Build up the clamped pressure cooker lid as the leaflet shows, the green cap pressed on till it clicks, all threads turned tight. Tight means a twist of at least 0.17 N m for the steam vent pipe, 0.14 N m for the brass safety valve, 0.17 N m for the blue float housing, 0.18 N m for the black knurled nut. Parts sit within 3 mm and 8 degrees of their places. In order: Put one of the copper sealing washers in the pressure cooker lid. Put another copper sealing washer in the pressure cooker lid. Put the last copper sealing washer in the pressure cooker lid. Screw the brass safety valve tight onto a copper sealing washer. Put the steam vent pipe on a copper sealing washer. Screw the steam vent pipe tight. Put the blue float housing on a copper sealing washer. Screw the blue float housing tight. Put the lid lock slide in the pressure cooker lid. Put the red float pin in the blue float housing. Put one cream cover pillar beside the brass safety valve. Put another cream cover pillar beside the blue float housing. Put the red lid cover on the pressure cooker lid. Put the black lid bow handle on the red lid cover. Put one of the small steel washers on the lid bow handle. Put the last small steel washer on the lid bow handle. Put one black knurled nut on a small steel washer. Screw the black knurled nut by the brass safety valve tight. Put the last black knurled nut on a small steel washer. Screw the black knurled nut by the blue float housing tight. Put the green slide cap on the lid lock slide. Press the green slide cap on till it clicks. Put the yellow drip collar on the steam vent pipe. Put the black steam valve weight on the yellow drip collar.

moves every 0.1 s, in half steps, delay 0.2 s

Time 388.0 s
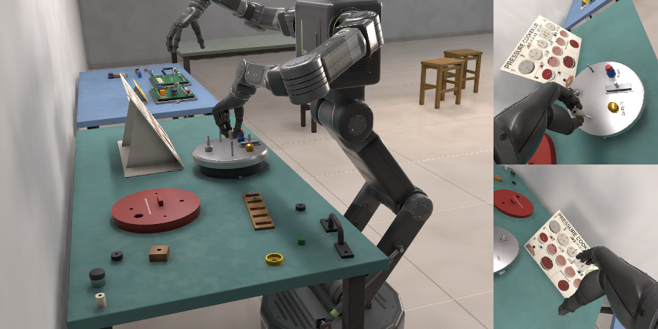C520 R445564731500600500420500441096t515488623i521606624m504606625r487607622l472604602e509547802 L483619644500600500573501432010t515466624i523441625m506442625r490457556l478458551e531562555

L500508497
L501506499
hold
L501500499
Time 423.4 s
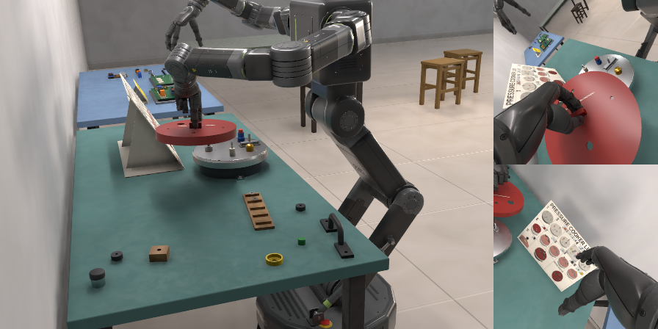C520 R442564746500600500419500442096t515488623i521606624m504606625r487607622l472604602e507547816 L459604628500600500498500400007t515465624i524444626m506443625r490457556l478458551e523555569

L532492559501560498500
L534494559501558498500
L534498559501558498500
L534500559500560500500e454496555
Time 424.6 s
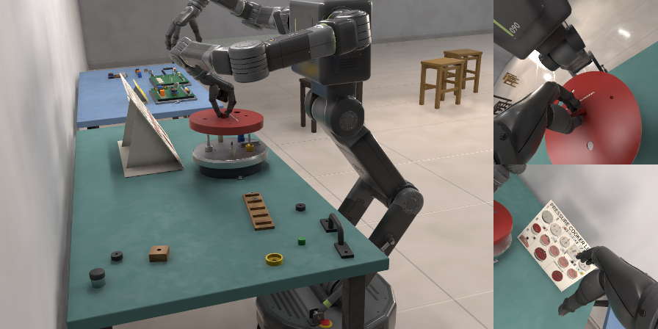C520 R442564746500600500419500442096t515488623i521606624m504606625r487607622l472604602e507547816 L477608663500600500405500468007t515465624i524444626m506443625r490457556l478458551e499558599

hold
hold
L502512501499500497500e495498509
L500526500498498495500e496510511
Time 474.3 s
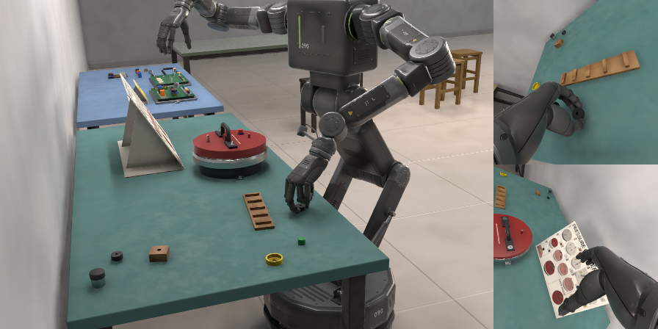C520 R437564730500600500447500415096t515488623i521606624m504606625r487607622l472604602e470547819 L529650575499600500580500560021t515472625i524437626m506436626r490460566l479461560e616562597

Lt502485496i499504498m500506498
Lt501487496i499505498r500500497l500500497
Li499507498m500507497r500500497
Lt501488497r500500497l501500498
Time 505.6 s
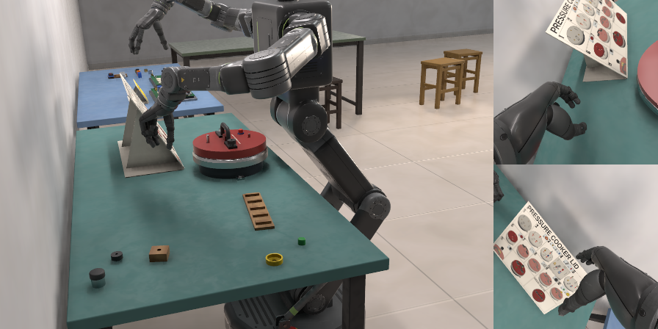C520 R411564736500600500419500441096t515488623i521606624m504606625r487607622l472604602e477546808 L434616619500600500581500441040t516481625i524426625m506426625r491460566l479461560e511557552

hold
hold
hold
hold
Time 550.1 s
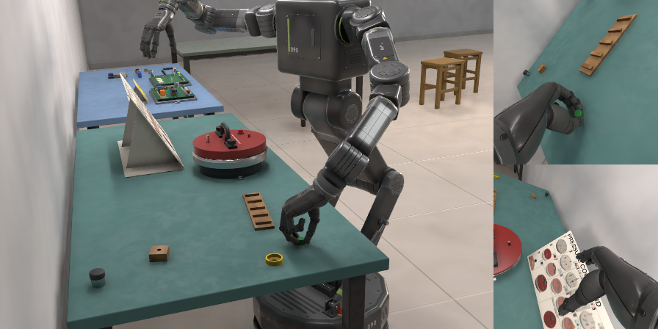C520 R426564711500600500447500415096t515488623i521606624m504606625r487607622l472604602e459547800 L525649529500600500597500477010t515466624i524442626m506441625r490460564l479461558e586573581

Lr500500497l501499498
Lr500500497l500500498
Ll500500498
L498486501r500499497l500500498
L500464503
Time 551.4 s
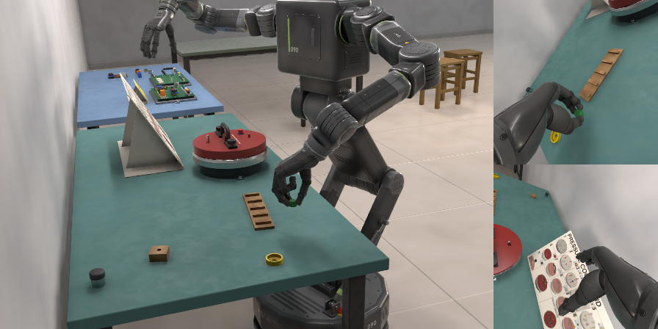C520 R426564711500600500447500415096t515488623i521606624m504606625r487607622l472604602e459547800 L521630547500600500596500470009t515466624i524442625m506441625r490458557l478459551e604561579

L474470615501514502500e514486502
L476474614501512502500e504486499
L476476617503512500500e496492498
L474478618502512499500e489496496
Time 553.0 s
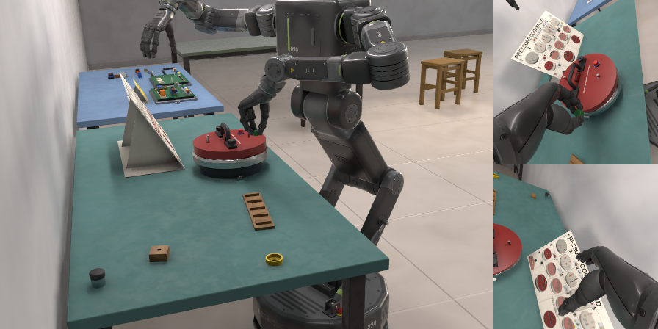C520 R426564711500600500447500415096t515488623i521606624m504606625r487607622l472604602e459547800 L501615641500600500580500440009t515466624i524442625m506441625r490458556l478458551e581561578

L482506593500510500500e413520531
L486512572501508502500
L492514547
L499508521
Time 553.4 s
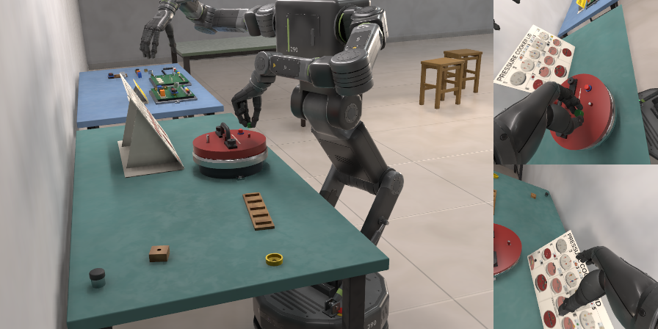C520 R426564711500600500447500415096t515488623i521606624m504606625r487607622l472604602e459547800 L497615663501600500575500434009t515466624i524442626m506442625r490457556l478458551e561565583

hold
hold
hold
hold
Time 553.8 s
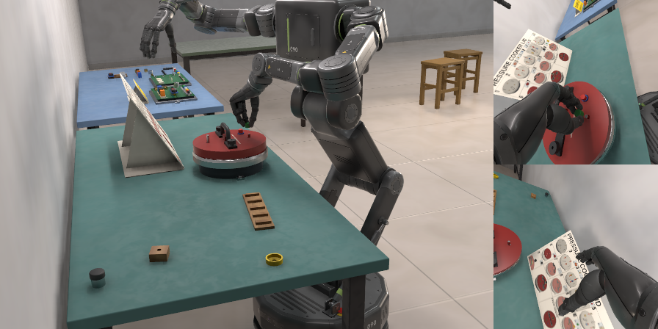C520 R426564711500600500447500415096t515488623i521606624m504606625r487607622l472604602e459547800 L495617669500600500574500432009t515466624i524442626m506442625r490457556l478458551e556568586

hold
L503500498
L505500496
hold
hold
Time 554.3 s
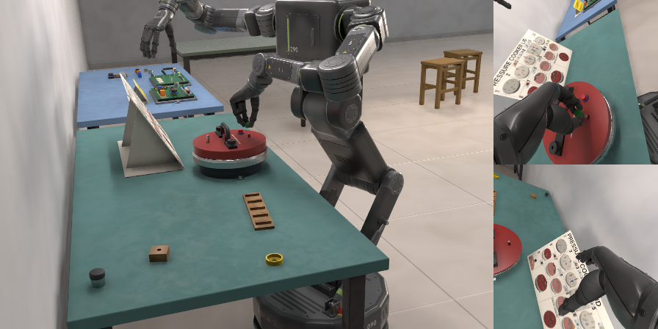C520 R426564711500600500447500415096t515488623i521606624m504606625r487607622l472604602e459547800 L496617669500600501574501432009t515466624i524442626m506442625r490457556l478458551e556568586

L502498499
hold
L502500499
L503510500
L506520501
L506522501t502482494m500509496
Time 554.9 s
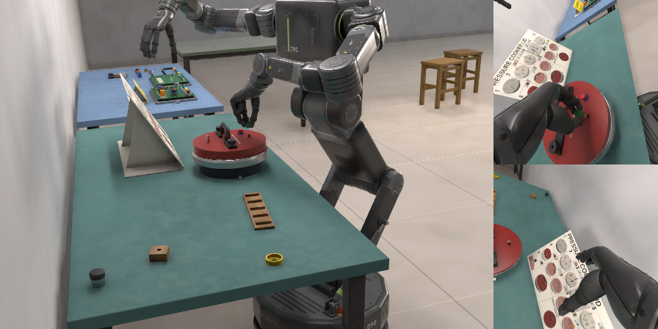C520 R426564711500600500447500415096t515488623i521606624m504606625r487607622l472604602e459547800 L496618669500600501574501432009t515466624i524442626m506442625r490457556l478458551e557568586

L503520500
L502514499
L502510499
L502508499
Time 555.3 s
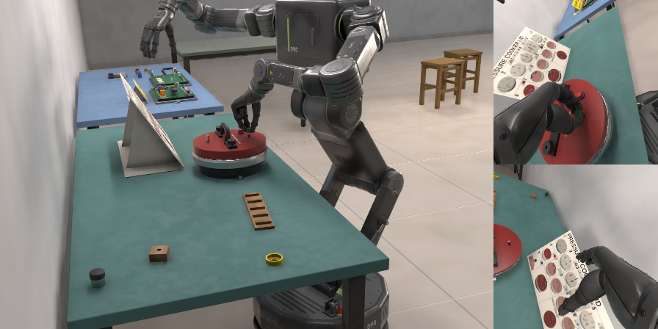C520 R426564711500600500447500415096t515488623i521606624m504606625r487607622l472604602e459547800 L496622669500600501574500432009t515466624i524442626m506442625r490457556l478458551e557571587

L502508499
hold
L502502499
hold
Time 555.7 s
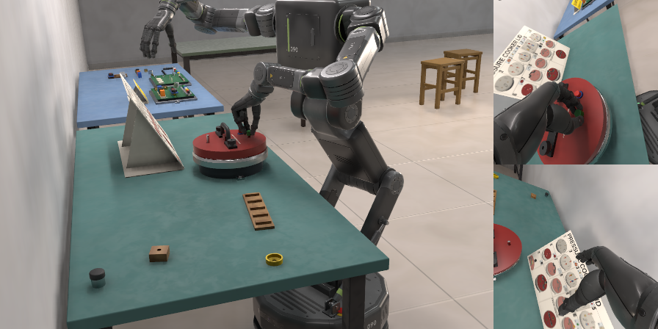C520 R426564711500600500447500415096t515488623i521606624m504606625r487607622l472604602e459547800 L496624669500600501574501432009t515466624i524442626m506442625r490457556l478458551e558572587

hold
hold
L502500499t503474489i497515494m499512494
L502502499t503471487i497517493m499514493
L502504499t503470487
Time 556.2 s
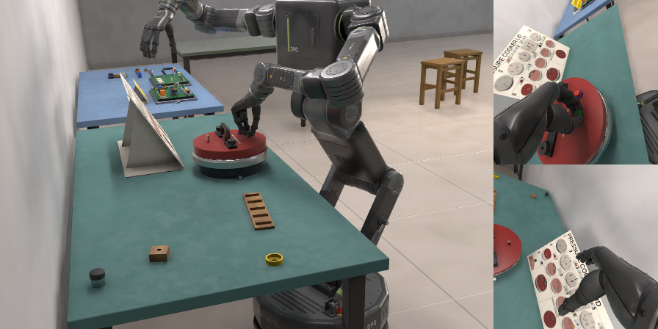C520 R426564711500600500447500415096t515488623i521606624m504606625r487607622l472604602e459547800 L496624669500600501574501432009t515466624i524442625m506442625r490457556l478458551e558573587

L502506499
L502510499m500515492
L502512499499500498500t504471487
L502514499
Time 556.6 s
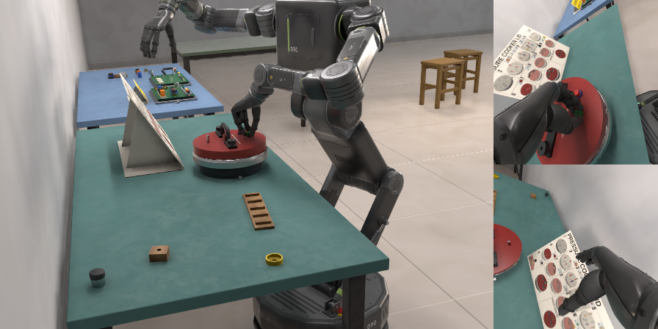C520 R426564711500600500447500415096t515488623i521606624m504606625r487607622l472604602e459547800 L496625669500600501573501432008t514465624i525444625m505442625r490457556l478458551e558573587

L503514498
Lm499514493
hold
hold
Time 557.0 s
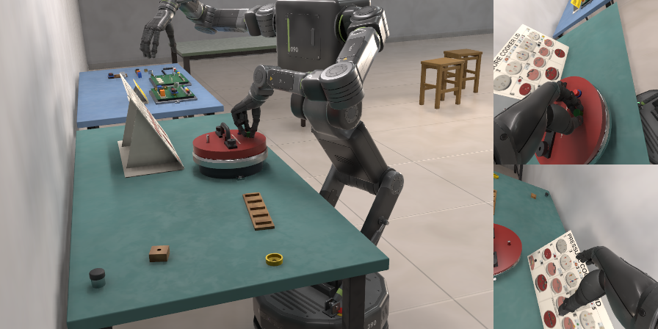C520 R426564711500600500447500415096t515488623i521606624m504606625r487607622l472604602e459547800 L496626669500600500573500432007t514465624i525445625m507442624r490457556l478458551e558574587

L503506498t506466483i495517492m498515492
L503504498t506465482m498516492
hold
L502502499t505473489i495514494m499513494
L502500499t501491497i498504498m499505498
Lt500501500i500499500m499500500
L502500499t500501500i500499500m500499500
L502498499t500501500i500498500m501498500
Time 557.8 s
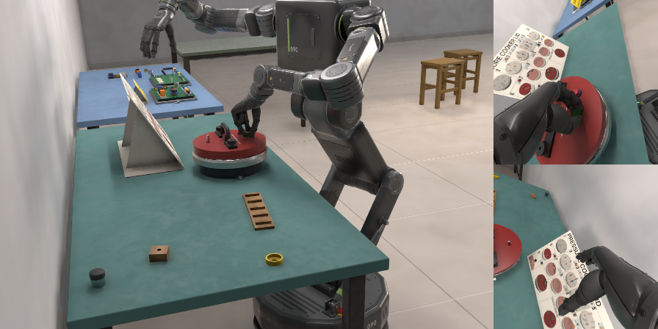C520 R426564711500600500447500415096t515488623i521606624m504606625r487607622l472604602e459547800 L496626669500600500573500432007t514465624i526445625m506442624r490457556l478458551e558574587

L502488499t500501500i500498500m501498500
L502478499t500505500i501493500m500494500r500501501l500501501
L502474499t501506500i499490500m500492500r500500503
L500476500500498500500t501504500i498493500m500494500r500501504l501502505
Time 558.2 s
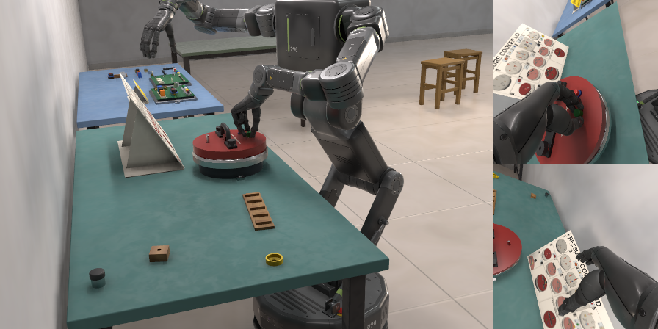C520 R426564711500600500447500415096t515488623i521606624m504606625r487607622l472604602e459547800 L496625669501600500573500432012t514468624i526442625m506439625r490457556l478458551e557573587

L491482502500486500500m500499500r500501503l501501504
L482492507500472500500i498500500r500503504l501502503
L478498510501464502500r500502504l500500504
L476498512501464502500r500502503l500500504
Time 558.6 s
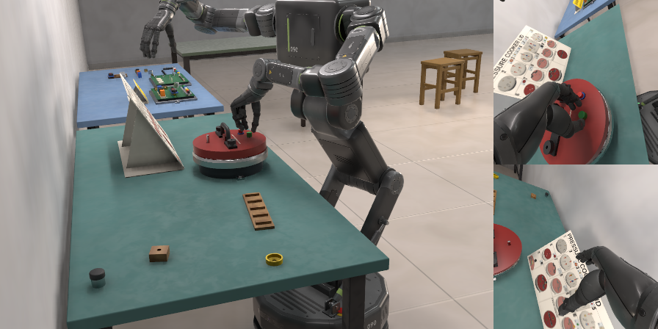C520 R426564711500600500447500415096t515488623i521606624m504606625r487607622l472604602e459547800 L495621669501600500576500435025t515473624i525434625m506432625r490458560l479460555e556572587

L486500508500478500500r500500502
L497504502r500500502
L502506499498498501500e496498501
L503508498r500499501
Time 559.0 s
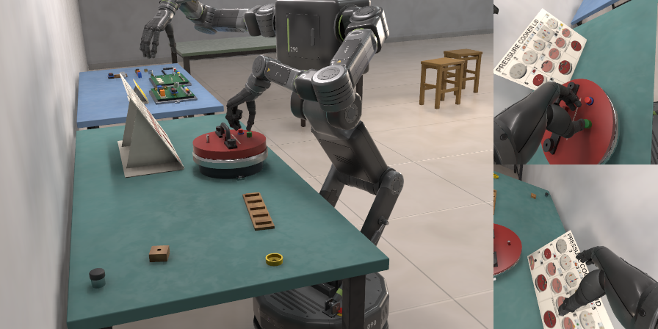C520 R426564711500600500447500415096t515488623i521606624m504606625r487607622l472604602e459547800 L491621672500600501588500453025t515473624i524434625m506434625r490461564l478461559e552576591

L502508499
L502510499m500500501
L502514499
L503518498
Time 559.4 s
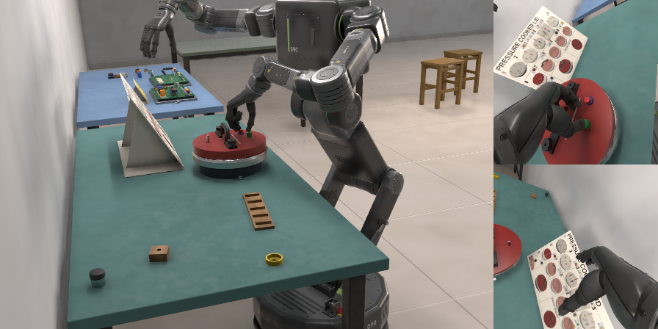C520 R426564711500600500447500415096t515488623i521606624m504606625r487607622l472604602e459547800 L491622672500600500589500454024t515473624i524434625m506434625r490460566l478461560e552576591

Lt500499501
hold
hold
Lt501500501
hold
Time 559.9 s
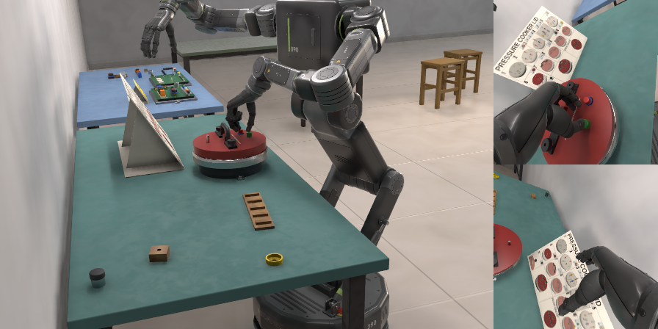C520 R427564711500600500447500415096t515488623i521606624m504606625r487607622l472604602e459547800 L491622672500600500588500453024t514472624i524434625m506433626r490460566l478461560e552576591

hold
L502514496
L502510496
L500506497
L502500496t501501500
L503494498
L512490493
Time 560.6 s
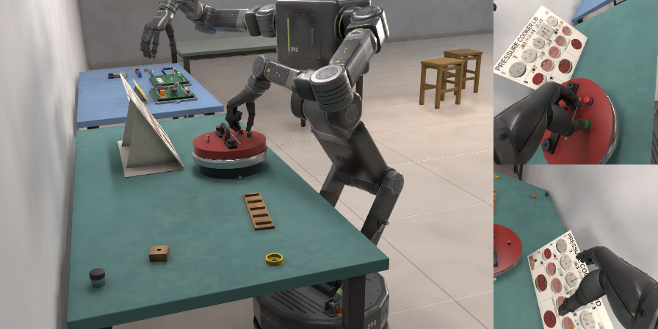C520 R426564711500600500447500415096t515488623i521606624m504606625r487607622l472604602e459547800 L491622672501600500589499453024t515473625i524434625m506433626r490460566l478461560e552576591

L532490485
L537492483t500503500i500497501m500497500
hold
L507496497
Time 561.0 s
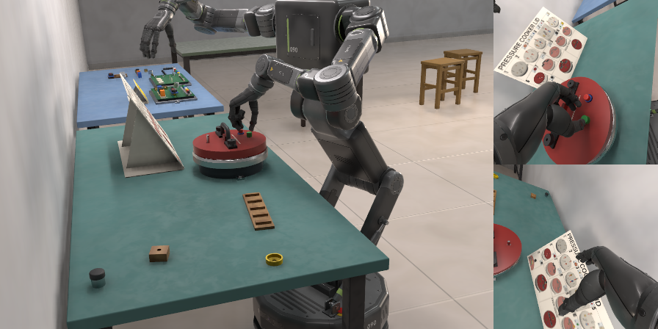C520 R426564711500600500447500415096t515488623i521606624m504606625r487607622l472604602e459547800 L494621670500600500589500454025t515473625i524434625m506433626r490460566l478461560e554575590

Li500499500
hold
hold
hold
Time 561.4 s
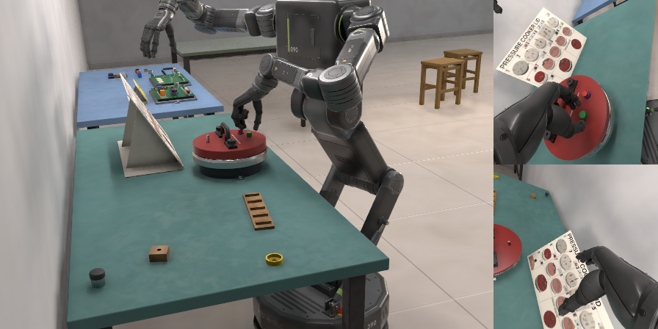C520 R426564711500600500447500415096t515488623i521606624m504606625r487607622l472604602e459547800 L496620669500600500589500453030t515476625i524431626m506431626r490460566l478461560e557575588

L509484483500496500500t500502500i500498500m500498500
L518472462500492500500t500507500i500493500m500493500
L529472431500484500500t500510500i500491500m500491500
L536482407500478500500
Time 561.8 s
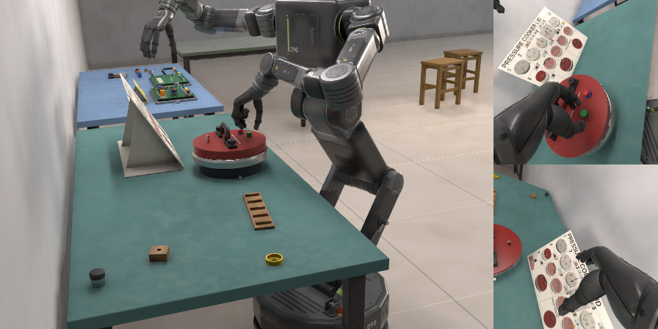C520 R426564711500600500447500415096t515488623i521606624m504606625r487607622l472604602e459547800 L497618667500600500589500455033t515477625i524429626m506429626r490460566l478461560e557575588

L538492390500474500500e612468461
L536496384500472500500e614464470
L530498381500472500500
L527500384500472500500
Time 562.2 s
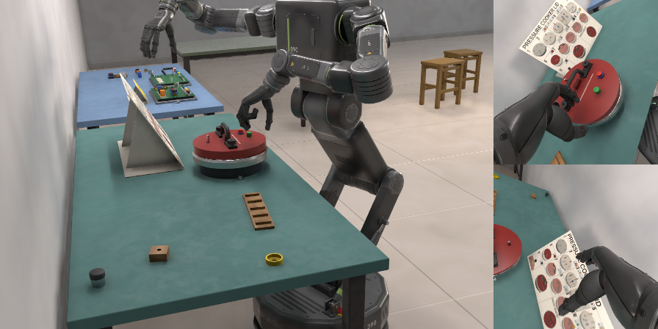C520 R426564711500600500447500415096t515488623i521606624m504606625r487607622l472604602e459547800 L504615648500600500595500469050t515486625i524421626m506421626r490460566l478461560e575569581

L524502383500474500500
L522504380499472498500
L520506381499472498500
L519506380500472500500
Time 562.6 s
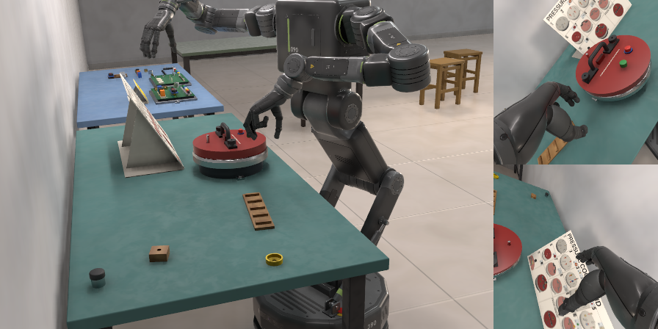C520 R426564711500600500447500415096t515488623i521606624m504606625r487607622l472604602e459547800 L509615625500600500599500488050t515486625i524421626m506421626r490460566l478461560e597563578

L516506379500474500500
L514508379500474500500
L510510382500472500500e528484506
L510510382500472500500e518484503
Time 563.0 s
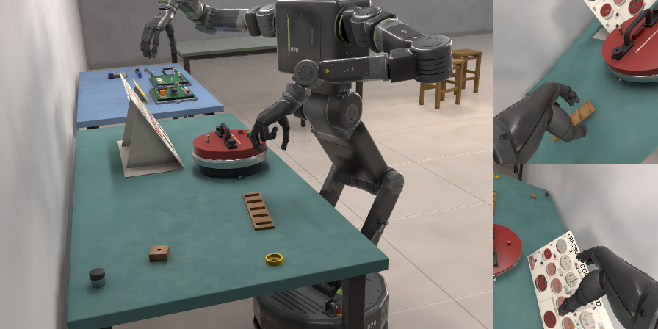C520 R426564711500600500447500415096t515488623i521606624m504606625r487607622l472604602e459547800 L512617600500600500600500507050t515486625i524421626m506421626r490460566l478461560e610558580

L508510381500472500500
L506512383500474500500
L503512382497474500500
L502514383497472500500
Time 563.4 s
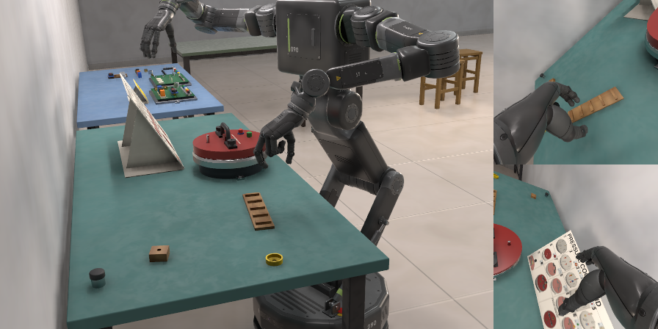C520 R426564711500600500447500415096t515488623i521606624m504606625r487607622l472604602e459547800 L514619576500600501596500527050t515486625i524421626m506421626r490460566l478461560e614556581

L500516382498472501500
L498518382500472500500
L495520381499474498500
L492524384497474500500
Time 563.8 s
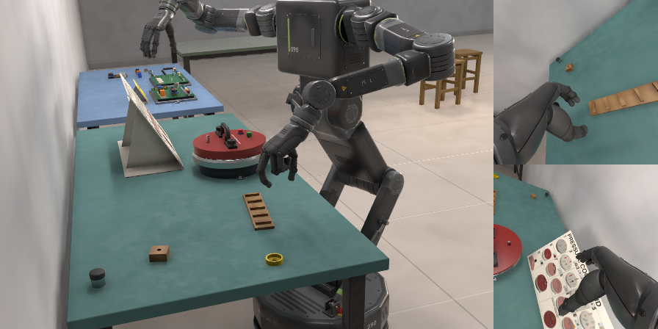C520 R426564711500600500447500415096t515488623i521606624m504606625r487607622l472604602e459547800 L514622552500600501590500544050t515486625i524421626m506421626r490460566l478461560e612557580

L489526386498472501500
L487532388498472501500e425518493
L485538394497474500500
L482544404497476500500
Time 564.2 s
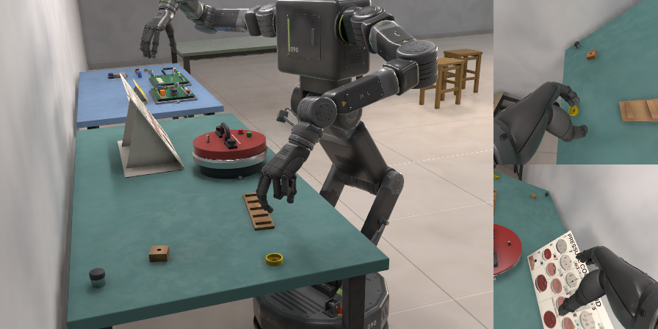C520 R426564711500600500447500415096t515488623i521606624m504606625r487607622l472604602e459547800 L512628529500600501580499560050t515486625i524421626m506421626r490460566l478461560e601561578

L482552430497482500500
L487554454497486500500
L494538479
hold
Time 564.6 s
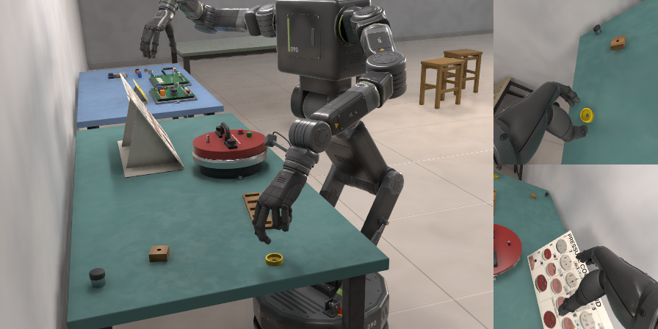C520 R426564710500600500447500415096t515488623i521606624m504606625r487607622l472604602e459547800 L509637511500600501570499571050t515486625i524421626m506421626r490460566l478461560e583566579

hold
L501498502
hold
hold
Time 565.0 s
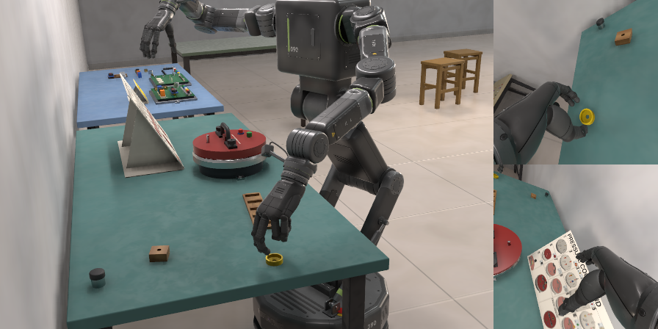C520 R426564711500600500447500415096t515488623i521606624m504606625r487607622l472604602e459546800 L509641510500600500568500573050t515486625i524421626m506421626r490460566l478461560e577569580

hold
hold
L500496503
hold
hold
